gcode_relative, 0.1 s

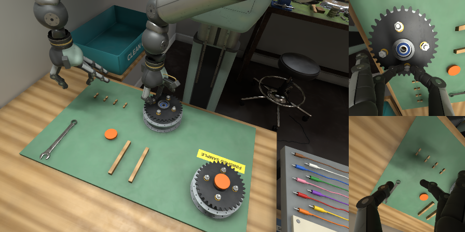R 466 -391 145, -1 0 -100, -64 77 0, 58, tips 0 -39 145, 23 103 129, 0 37 146, -23 101 131. L 382 -135 100, 0 0 -100, 95 -31 0, 9, tips 0 15 144, 23 -89 140, 0 -12 145, -23 -89 140. Base. Camera 869 65 626, -64 -15 -76, -34 94 10

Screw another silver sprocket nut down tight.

T1 G91 G1 X0.0 Y0.0 Z0.0 A0.0 B0.0 C0.0 S58.1
T2 G91 G1 X-0.1 Y0.6 Z0.2 A0.0 B0.0 C-12.0 S0.0
